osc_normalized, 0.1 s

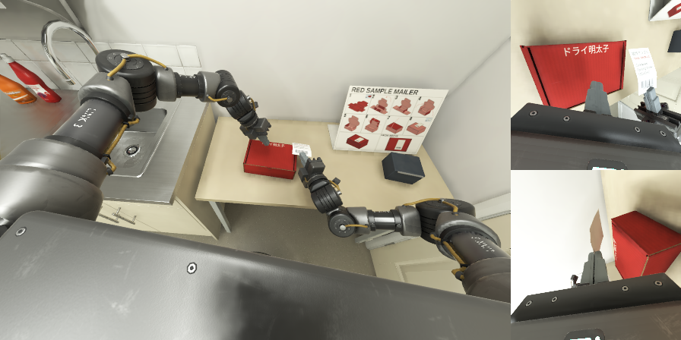R 560 -100 157, 92 33 -20, -21 0 -98, 0. L 612 54 150, 6 -50 -87, -29 -84 46, 0. Base. Camera 119 12 696, 53 10 -84, 18 -98 0

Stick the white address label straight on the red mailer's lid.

[0.012, 0.162, -0.023, 0.000, 0.000, 0.000, 1.00, 0.000, 0.000, 0.000, 0.000, 0.000, 0.000, 1.00, 0.000, 0.000, 0.000]
